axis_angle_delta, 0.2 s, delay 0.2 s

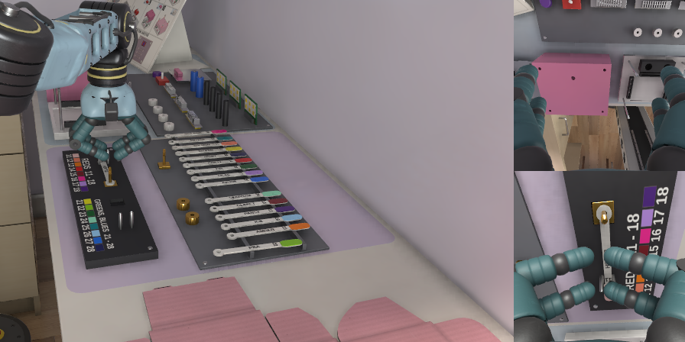R 376 -180 812, 0 0 -100, -100 9 0, 7, tips 19 -12 109, 19 11 109, -19 12 109, -19 -12 109. L 498 246 1023, 0 0 -100, 0 -100 0, 112, tips 19 66 131, 19 -66 131, -19 -66 131, -19 66 131. Base. Camera 243 -1046 1216, 38 82 -43, 92 -38 8

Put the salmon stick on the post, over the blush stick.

right position: 8.4 3.3 0.8; rotation: 0.01 0.01 -1.00 42.8; gripper: 0.8; thumb: 0.0 -0.1 0.0; index: 0.0 0.1 0.0; middle: 0.0 0.0 0.0; ring: 0.0 -0.1 0.0
left position: 0.0 0.0 0.0
base: 0.0 0.0 0.0
